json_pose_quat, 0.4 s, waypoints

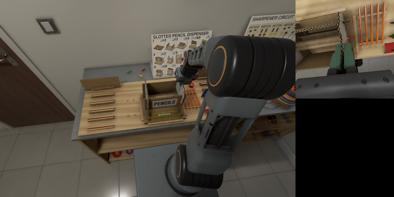R 468 -90 217, 26 0 -96, -1 -100 0, 4. Base. Head -8 55. Camera 11 156 753, 57 -8 -82, -14 -99 0
{"arm": {"position": [0.468, -0.090, 0.217], "rotation": [0.000, -0.991, 0.004, -0.133], "gripper": 0.004}, "base": [0.000, 0.000, 0.000], "head": [-0.141, 0.959]}

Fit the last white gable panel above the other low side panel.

{"arm": {"position": [0.468, -0.090, 0.207], "gripper": 0.000}, "head": [-0.142, 0.959]}
